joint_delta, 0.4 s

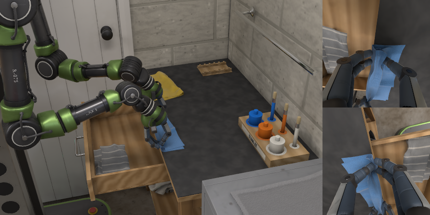R joints -14 -15 114 -17 -57 -156, 444 -159 826, 7 0 -100, -99 11 -7, 0, tips 0 -10 145, 12 3 146, -12 2 146. L joints -33 -2 102 -24 -67 -141, 463 23 822, 0 0 -100, 100 5 0, 17, tips 0 18 145, 12 -16 146, -12 -15 146. Torso joints 658. Base. Camera 252 -1226 1649, 17 83 -53, 97 -22 -5

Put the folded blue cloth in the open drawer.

R500500499500500500500t500528483i500480489m500479488 L496493510499495502488t500494500i500507500m500507500 B500500500
